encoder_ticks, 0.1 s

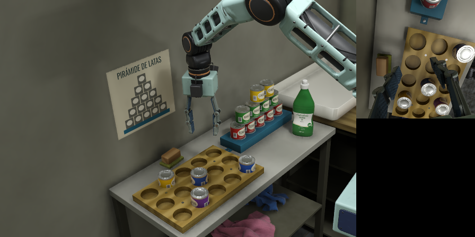R joints -16 45 -31 86 26 57 47, 592 -49 140, 0 0 -100, -94 -35 0, 66. Torso joints 329. Camera -126 871 795, 59 -66 -47, -78 -62 -9
1869,2560,1690,3022,2344,2692,2583,66,329

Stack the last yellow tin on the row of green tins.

1828,2578,1721,3008,2339,2679,2585,66,329
